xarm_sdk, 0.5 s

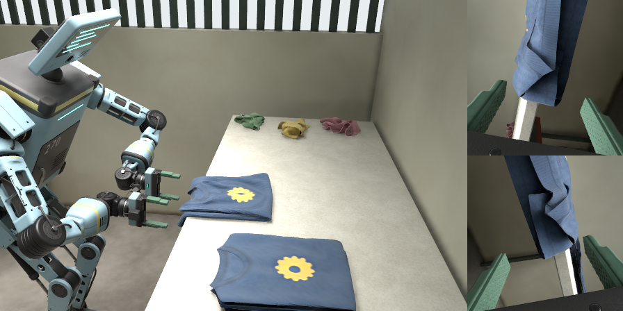R 508 -99 782, 99 -1 -10, 10 0 99, 84. L 503 85 787, 100 -2 -9, -9 0 -100, 84. Base. Camera 897 -1237 1540, -12 90 -41, 99 13 0
right.set_servo_cartesian([508.4, -98.7, 782.5, 95.9, 0.2, 89.4])
right.set_gripper_position(647)
left.set_servo_cartesian([502.7, 85.4, 787.5, -95.2, -0.1, -91.2])
left.set_gripper_position(652)
base.move(0.0, 0.0, 0.0)

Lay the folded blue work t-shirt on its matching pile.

right.set_servo_cartesian([523.9, -97.6, 784.6, 94.0, 0.2, 89.4])
right.set_gripper_position(817)
left.set_servo_cartesian([518.0, 84.1, 789.0, -93.4, 0.0, -91.2])
left.set_gripper_position(822)
base.move(0.1, 0.0, 0.0)
